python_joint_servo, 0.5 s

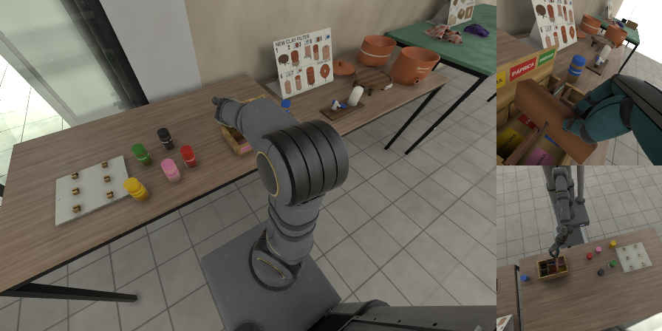R joints -26 0 -33 120 -58 44 125, 474 -152 129, 41 -5 -91, 6 -100 8, 0, tips 16 33 104, 17 44 105, 4 41 105. Torso joints 431. Base. Camera 3 121 595, 52 -30 -80, -50 -86 0
arm.servo_j([-0.446, 0.006, -0.571, 2.092, -1.008, 0.760, 2.180])
arm.gripper.move(0.000)
arm.move_thumb(0.016, 0.033, 0.104)
arm.move_index(0.017, 0.044, 0.105)
arm.move_middle(0.004, 0.041, 0.105)
torso.move(0.431)
base.move(0.000, 0.000, 0.000)

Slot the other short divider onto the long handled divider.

arm.servo_j([-0.432, 0.069, -0.581, 2.077, -1.012, 0.719, 2.223])
arm.move_thumb(0.020, 0.067, 0.083)
arm.move_index(0.016, 0.022, 0.092)
arm.move_middle(0.005, 0.029, 0.097)
